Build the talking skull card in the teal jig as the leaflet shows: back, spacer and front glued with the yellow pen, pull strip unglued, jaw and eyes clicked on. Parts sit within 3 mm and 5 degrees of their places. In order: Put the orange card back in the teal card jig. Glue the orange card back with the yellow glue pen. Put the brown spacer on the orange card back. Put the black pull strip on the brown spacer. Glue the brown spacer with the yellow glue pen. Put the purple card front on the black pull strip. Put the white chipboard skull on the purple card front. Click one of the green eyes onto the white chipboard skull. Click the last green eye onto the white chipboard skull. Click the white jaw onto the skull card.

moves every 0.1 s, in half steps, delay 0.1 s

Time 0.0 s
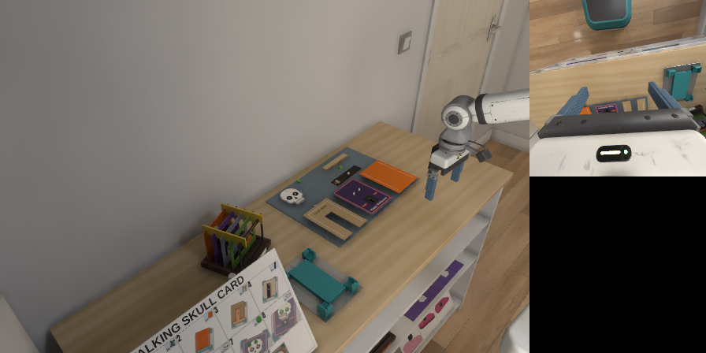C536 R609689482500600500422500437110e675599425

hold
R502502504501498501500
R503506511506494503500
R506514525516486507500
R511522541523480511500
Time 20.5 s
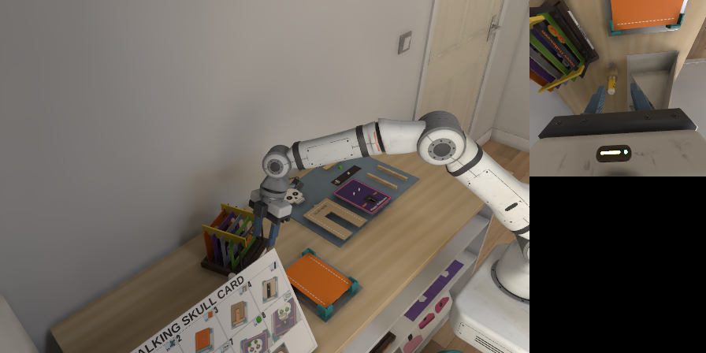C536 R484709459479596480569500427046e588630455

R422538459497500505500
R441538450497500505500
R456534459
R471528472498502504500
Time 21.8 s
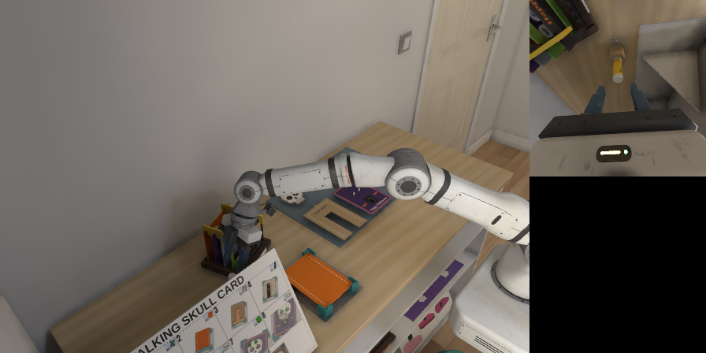C536 R465720448474594477568501427046e572652453

R486530483502498499500
R490536488
R495538494500500500500
R499540498
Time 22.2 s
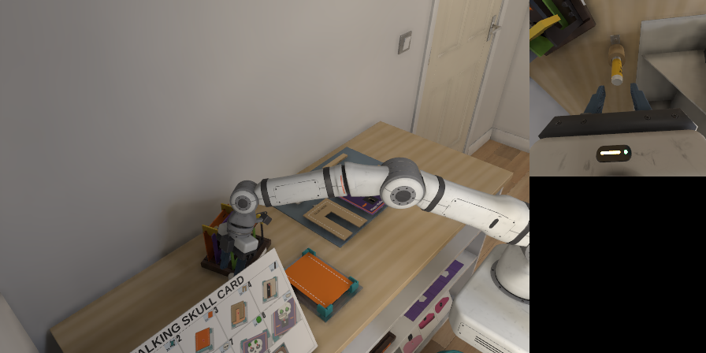C536 R463727445475594477569501427046e569657451

R500540500
R500540500
R500534500
R500524500
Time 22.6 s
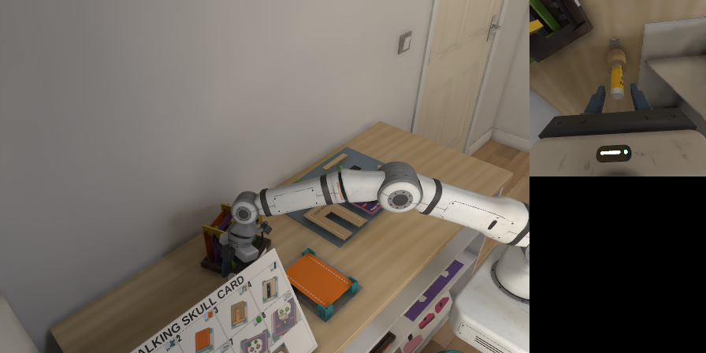C536 R463736445475594477568500427046e568660451

R500512500
R501504502
hold
R500500500500500500460
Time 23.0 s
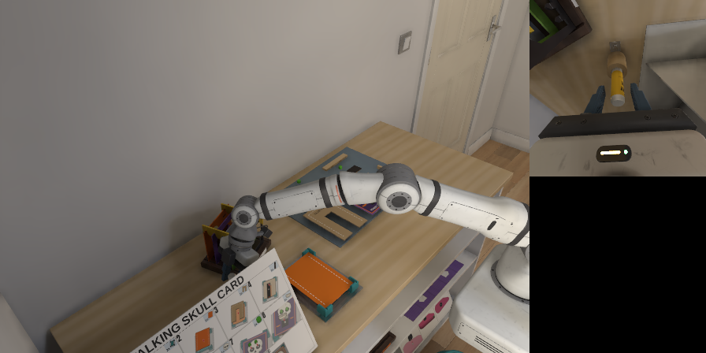C536 R463738446475594477568500427046e568662451

R500500500500500500460
R502500499500500500460
R500498500500500500460
R500498500500500500465
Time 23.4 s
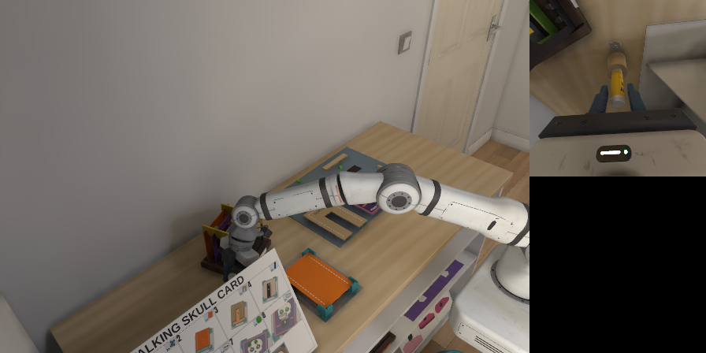C536 R463738445475594477568500427031e568661452

hold
hold
hold
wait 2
R500476500
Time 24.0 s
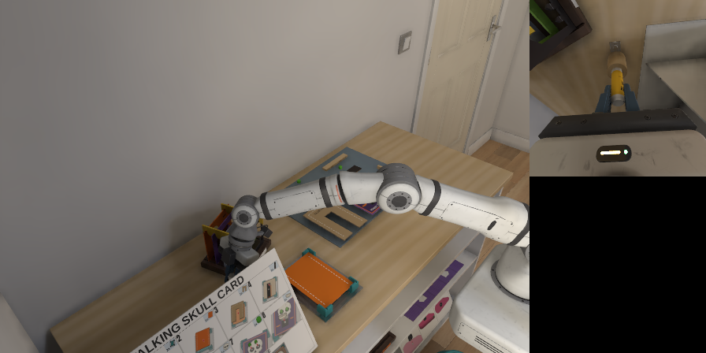C536 R463738446475594477568500427021e568661452

R500452500
R502432499
R503426500
R513416509
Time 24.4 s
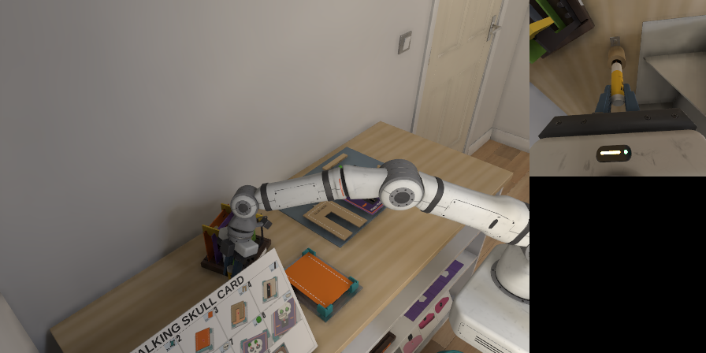C536 R463728445475594477568500427021e569659451

R530410519
R550412531
R565422539
R581440541
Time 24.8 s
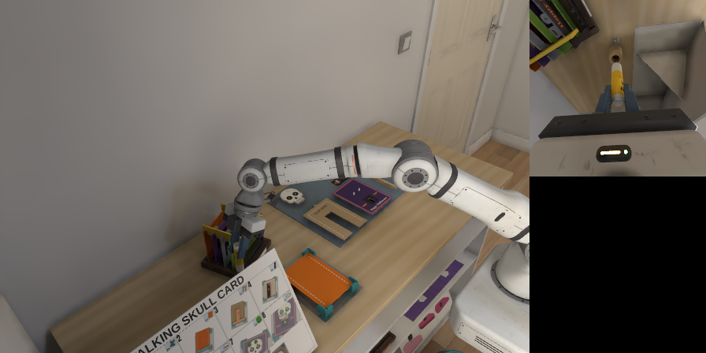C536 R470710450475594477568501427021e575646453

R595456537
R606480528
R612500520
R611518512
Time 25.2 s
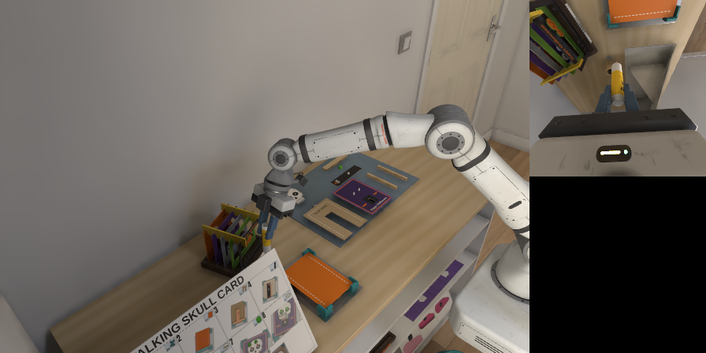C536 R490703457474594477568501427021e592626455

R610528508
R608536502
R606540501
R606542501
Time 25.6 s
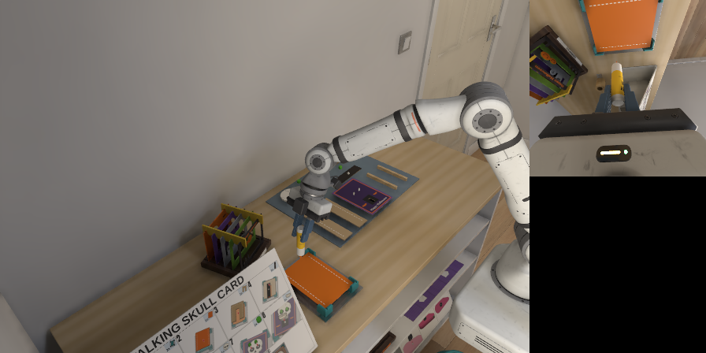C536 R513709459474594477568501427021e608613455

R603542500
R598542500
R588542501
R572544501
